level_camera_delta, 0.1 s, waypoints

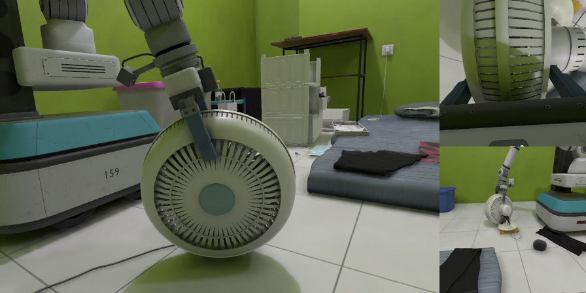R -21 75 445, 30 95 11, 1 -12 99, 110. Camera 309, -1 19 98, 100 5 0

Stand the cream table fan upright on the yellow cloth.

R484456494500500500499
